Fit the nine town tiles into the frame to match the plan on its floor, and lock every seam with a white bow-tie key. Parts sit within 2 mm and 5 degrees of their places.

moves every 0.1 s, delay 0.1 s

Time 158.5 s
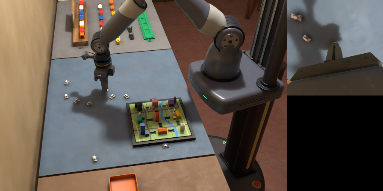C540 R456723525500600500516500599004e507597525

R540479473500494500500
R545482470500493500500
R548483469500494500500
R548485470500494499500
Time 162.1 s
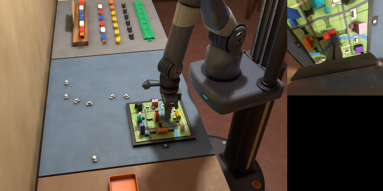C540 R520724483500600500484500599004e534582493

R501503501
hold
R500500501
hold
R500500501500500500510
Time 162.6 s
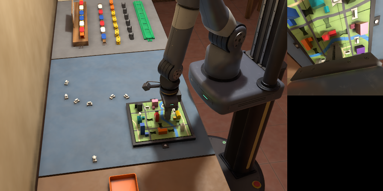C540 R520725482500600500484500599004e533584492

hold
hold
hold
R501498500
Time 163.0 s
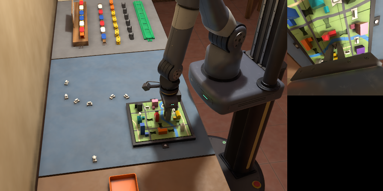C540 R520725483500600500484500599014e533584492

R501490500
R500479501
R495472504499498500500
R488470508499495500500
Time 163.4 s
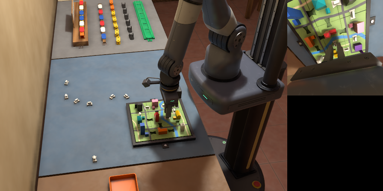C540 R520719483500600500483500599014e537580495

R476473516500491500500
R464478523500486500503
R455486528500483500500
R453493530501483500500
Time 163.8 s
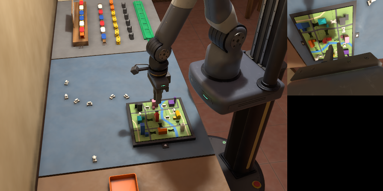C540 R508709490500600499467501594017e542574506

R452498531501482500500
R452503530500482500500
R450507531500481501500
R451511531501481501500
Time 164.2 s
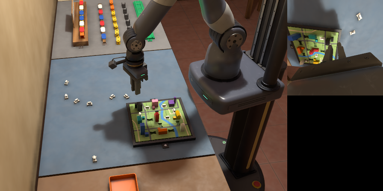C540 R489708501501600499446501584017e532578513

R454517529501482501500
R458522527500484501500
R468528521500488501500
R480533513501492501500
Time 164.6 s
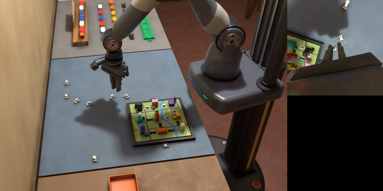C540 R467716515500600499424501565017e517588519

R491529506
R498519501500499500500
R500509500
hold
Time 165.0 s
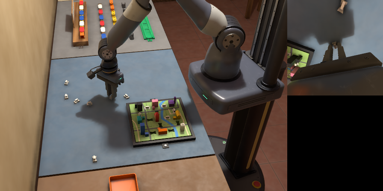C540 R463727517501600500421501561017e508597521

hold
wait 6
R502499500
hold
hold
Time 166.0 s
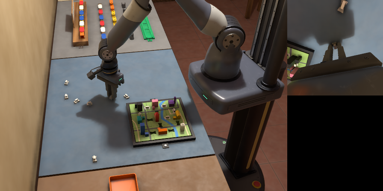C540 R463727517500600500421500561017e508597520

hold
R500499500500500500482
hold
hold
hold
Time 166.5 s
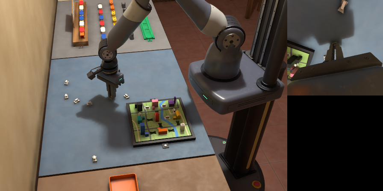C540 R463727517501600500421500561005e508597520

R503497499500499501500
R509490496500496501500
R517482491500492500500
R528477484500487500500
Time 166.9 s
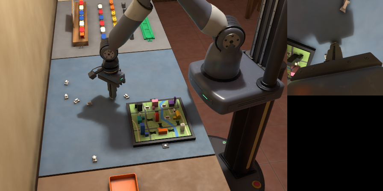C540 R464725516500600500419500559004e509595520

R537475478500482500500
R542475475500479500500
R545478474500478499500
R546483474500478499500
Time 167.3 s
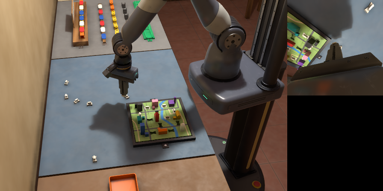C540 R479715508499600500407499537004e522584515

R544489474500478499500
R543495474499478500500
R542501476499479500500
R535506481500483499500
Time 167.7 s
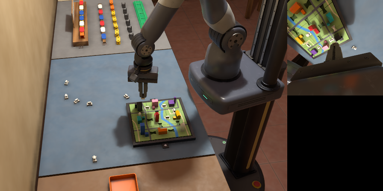C540 R499710496500600500400500503004e536576510

R525511486500488499500
R513516492499494500500
R505520497499498500500
R501522500500499500500
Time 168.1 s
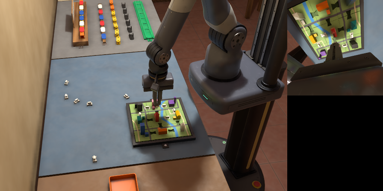C540 R510715490500600500401500484004e537577504

R500519501
R500510501
hold
hold
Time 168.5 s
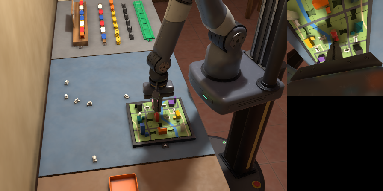C540 R510722489500600500401500483004e530582500

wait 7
R500500501
hold
hold
hold
R500501500
R500502500
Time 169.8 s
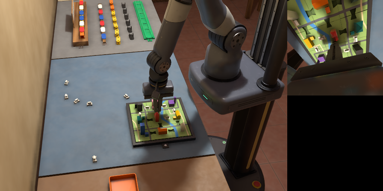C540 R510722490500600500401500483004e530582500

R500503500
R500504501
R500500501
hold
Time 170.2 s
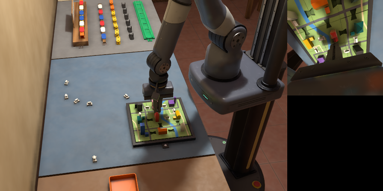C540 R510723489500600500401500483004e529583499

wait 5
R501499501
hold
R501500500
R501501500
R501502500
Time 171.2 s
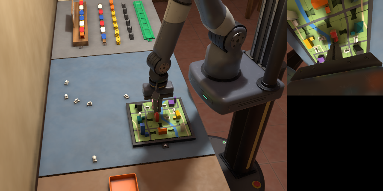C540 R510723489500600500401500483004e529583500

R501501501
hold
R499500501
hold
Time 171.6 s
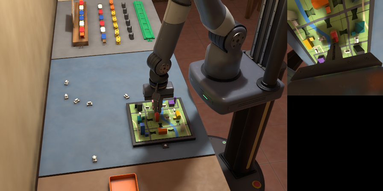C540 R511724489500600500401500483004e529583499

hold
hold
hold
R501502500
R501504500
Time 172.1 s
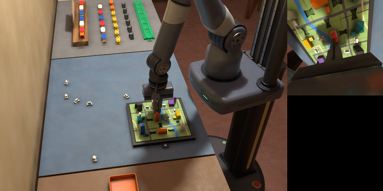C540 R510724489500600500401500483004e529583499

R500504501
hold
hold
R501500501500500500510
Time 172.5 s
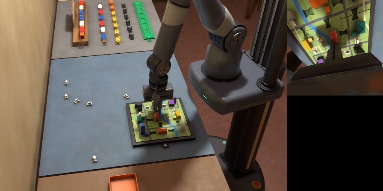C540 R510725489500600500401500483004e528584499

hold
hold
R500500500
hold
R500493501
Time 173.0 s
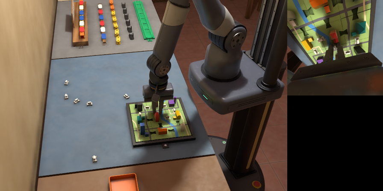C540 R510725489500600500401500483014e527585498

R500483501
R498477503500499500500
R494475507500497500500
R486479514500493500500
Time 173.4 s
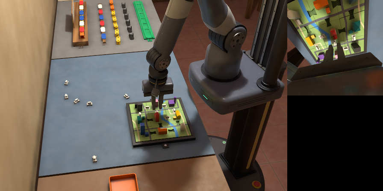C540 R510718490500600500402500482014e533580502

R477485522500489500503
R470492527500486500500
R467497529500484500500
R466502530500484500500
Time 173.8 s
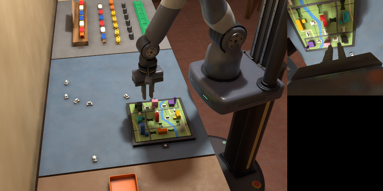C540 R499712500500600500406500465017e534577510

R467506530500484500500
R469510529500484501500
R470515529501485501500
R477520522501489500500
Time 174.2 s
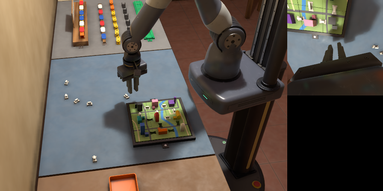C540 R484716513500600499417500444017e525582517

R485525514500492500500
R492523507500496501500
R497517503
R500509501
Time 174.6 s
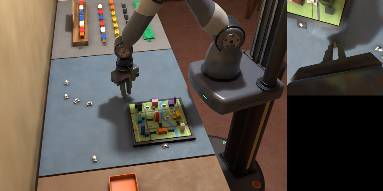C540 R478726518500600500424500436017e514590521

R501503500
hold
hold
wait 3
R501500500500500500482
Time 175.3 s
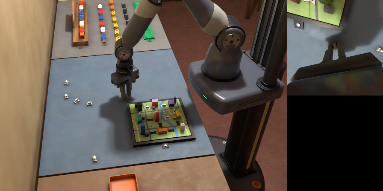C540 R478727518500600500423500436017e513592520

hold
hold
hold
R501497500
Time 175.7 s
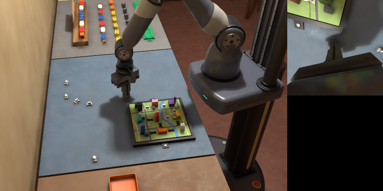C540 R478727518500600500423500436005e513592520

R502487499500499500500
R504477495500495500500
R511470483500486500500
R520469470500477500500
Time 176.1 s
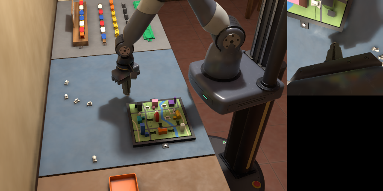C540 R479721516500600500428500431004e516588520

R528473459500469500500
R531479452500463500500
R533488450499461500500
R532497451499461499500
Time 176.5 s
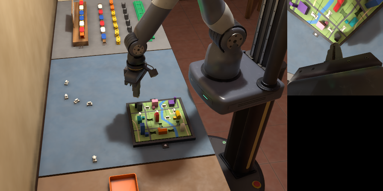C540 R491710497499600501469501405004e531579512

R527505458499467499500
R522512468499475500500
R513518482499486500500
R505522493500494500500
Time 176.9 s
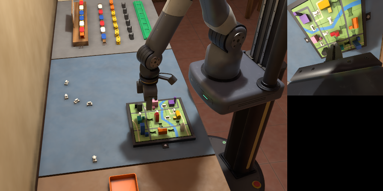C540 R503713481500600500513500401004e536579501

R500522499500498500500
R500519500
R500511501
hold
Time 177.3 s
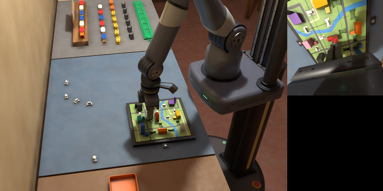C540 R503722480500600500517500401004e530584496

hold
hold
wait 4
R501501500
R501503500
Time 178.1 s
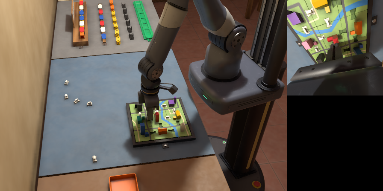C540 R503722480500600500516500401004e529585496

R500504501
R500505501
R500505501
R501505501
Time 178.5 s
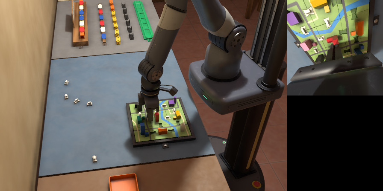C540 R503724480500600500516500401004e528586495

hold
hold
hold
R500500500500500500510
hold
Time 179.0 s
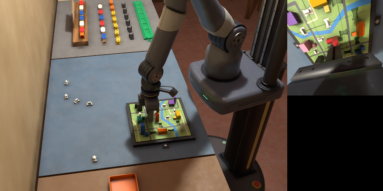C540 R503725480500600500516500401004e527587494

hold
R500499501
R500497501
R500489501
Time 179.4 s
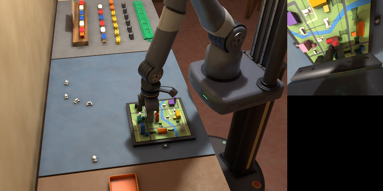C540 R503726480500600500516500401014e527587494

R500481501
R499477502500501500500
R495478504500503500500
R482483509499509500500
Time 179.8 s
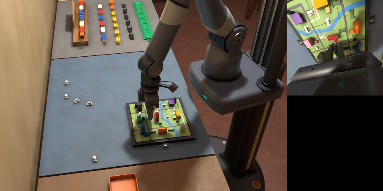C540 R503719480500600500516500401014e531582497

R468488514499515500503
R456494520500520499500
R449498523501523499500
R446501525500525500500
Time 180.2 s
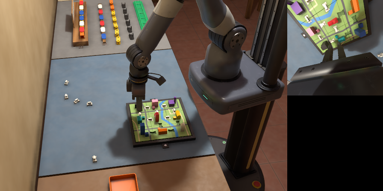C540 R490713485500600499495500400017e529582504

R445503525500526501500
R444504525500526501500
R446505524501525500500
R445506525501525500500
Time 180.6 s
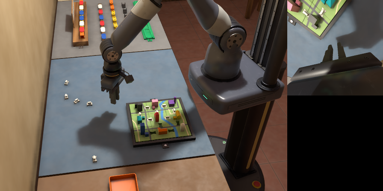C540 R465714496500600499458500409017e517590509

R445507525500525501500
R446507525500525501500
R446507524500526500500
R446508524500525500500
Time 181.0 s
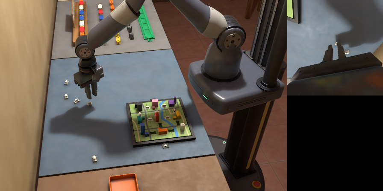C540 R441717506501600500426500432017e504603515

R448508523500524501500
R457508519500520501500
R467509514500515501500
R481510509501509501500
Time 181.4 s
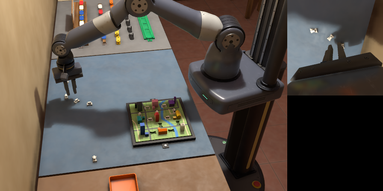C540 R421721515501600500409501460017e492622520

R492510503
R498509500500501501500
R500508500
R501505500
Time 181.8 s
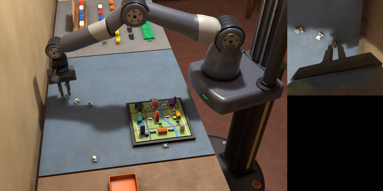C540 R413726518500600500404501471017e489631521

hold
hold
hold
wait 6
R502499500
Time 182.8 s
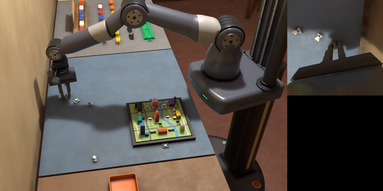C540 R413727518500600500404500471017e489631521

hold
hold
R501499500500500500482
hold
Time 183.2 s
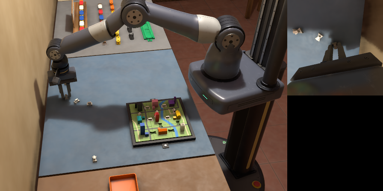C540 R414727518500600500404500471017e489631521

hold
hold
hold
R505494498
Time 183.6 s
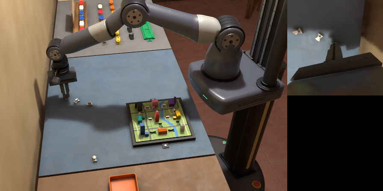C540 R414727518500600500404500471004e489631521

R512485494
R523478487500501500500
R536478479500502500500
R545481473500502500500
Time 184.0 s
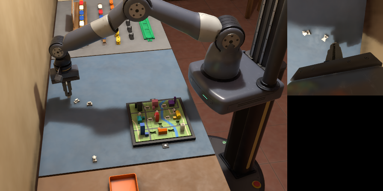C540 R419722515500600500404500471004e492622520

R550483470500502500500
R551487470500503499500
R551490471
R552491470500502499500
